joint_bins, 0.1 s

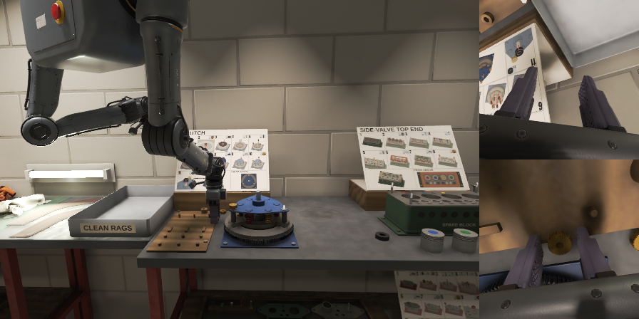R joints -4 -3 -21 75 13 -71 69, 356 -108 16, 0 0 -100, 87 50 0, 43. L joints -17 11 -20 128 36 -89 -21, 366 198 259, 32 -5 -95, 14 99 0, 52. Torso joints 672. Base. Camera -397 -722 419, 82 54 -18, 55 -84 -2

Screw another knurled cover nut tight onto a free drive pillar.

128 128 128 128 128 129 128 9 128 128 128 128 128 128 128 142 128 128 128 128
